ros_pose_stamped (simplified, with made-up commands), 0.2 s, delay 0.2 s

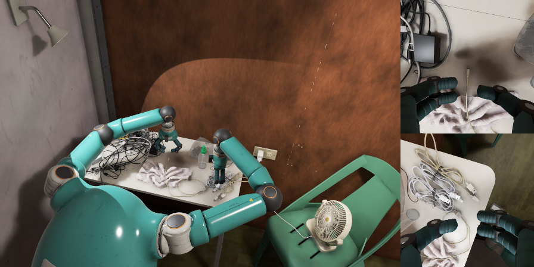R 508 -218 125, 1 1 -100, -87 -49 -1, 27, tips 0 -22 129, 12 21 131, -12 21 131. L 604 73 66, 1 0 -100, 30 -96 0, 27, tips 0 22 130, 12 -22 130, -12 -22 130. Camera -448 -496 1249, 70 27 -66, 41 -91 6
right_pose: {position: {x: 0.5080, y: -0.2182, z: 0.1248}, orientation: {x: -0.863, y: 0.506, z: 0.000, w: 0.005}}
right_gripper: {position: 0.0266}
right_thumb: {thumb_x: 0.0000, thumb_y: -0.0224, thumb_z: 0.1294}
right_index: {index_x: 0.0115, index_y: 0.0214, index_z: 0.1305}
right_middle: {middle_x: -0.0115, middle_y: 0.0211, middle_z: 0.1307}
left_pose: {position: {x: 0.6042, y: 0.0734, z: 0.0655}, orientation: {x: -0.989, y: -0.149, z: -0.004, w: 0.001}}
left_gripper: {position: 0.0270}
left_thumb: {thumb_x: 0.0000, thumb_y: 0.0225, thumb_z: 0.1296}
left_index: {index_x: 0.0115, index_y: -0.0216, index_z: 0.1304}
left_middle: {middle_x: -0.0115, middle_y: -0.0216, middle_z: 0.1304}

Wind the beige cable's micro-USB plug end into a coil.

right_pose: {position: {x: 0.5033, y: -0.3174, z: 0.1667}, orientation: {x: -0.726, y: 0.688, z: -0.002, w: 0.001}}
right_index: {index_x: 0.0115, index_y: 0.0217, index_z: 0.1305}
right_middle: {middle_x: -0.0115, middle_y: 0.0217, middle_z: 0.1311}
left_pose: {position: {x: 0.6068, y: 0.0731, z: 0.0268}, orientation: {x: -0.988, y: -0.155, z: -0.003, w: 0.000}}
left_gripper: {position: 0.0269}
left_thumb: {thumb_x: 0.0000, thumb_y: 0.0228, thumb_z: 0.1296}
left_index: {index_x: 0.0115, index_y: -0.0214, index_z: 0.1303}
left_middle: {middle_x: -0.0115, middle_y: -0.0214, middle_z: 0.1303}
